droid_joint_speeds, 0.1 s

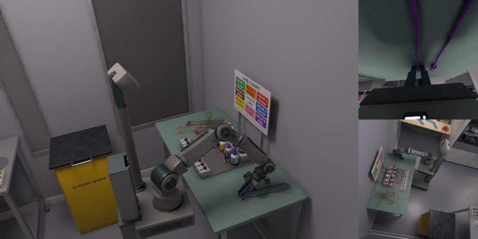R joints -21 67 -28 82 23 85 -17, 491 29 16, -71 -1 -70, 2 -100 0, 12. Torso joints 583. Base. Camera -50 -1080 1295, 16 83 -53, 97 -24 -9

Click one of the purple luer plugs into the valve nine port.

[0.07, -0.27, 0.04, 0.26, 0.08, -0.17, -0.16, 1.00, 0.002, 0.000, 0.000, 0.00]
